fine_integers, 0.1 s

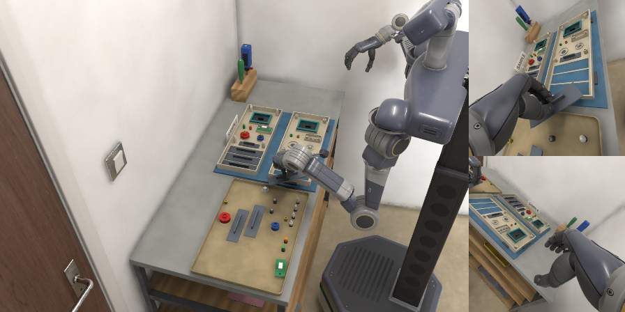R 353 -386 231, 11 22 -97, 84 50 21, 66, tips 14 6 125, 21 87 126, 4 87 125, -12 88 122, -28 89 109. L 396 203 93, 7 -7 -100, -70 71 -9, 0, tips 15 -40 124, 23 -53 125, 5 -53 126, -10 -43 56, -22 -42 51. Base. Camera -84 1281 1228, 41 -63 -66, -86 -51 -5
35318,-38636,23083,-15102,-27091,-3907,6583,1439,645,12473,2104,8728,12562,402,8726,12513,-1240,8793,12168,-2792,8939,10919,39601,20269,9328,-11740,28720,-1326,0,1453,-3991,12437,2290,-5349,12519,491,-5300,12575,-1001,-4314,5610,-2214,-4153,5052,0,0,0

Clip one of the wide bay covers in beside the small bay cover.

35322,-38632,23080,-15100,-27091,-3907,6616,1453,610,12472,2099,8722,12571,405,8711,12526,-1248,8861,12168,-2719,9034,10872,40536,15899,9296,-9531,29601,-1469,0,1675,-6289,11438,2079,-4242,12036,498,-4135,11984,-1022,-4255,5576,-2165,-4154,5091,0,-4,-1
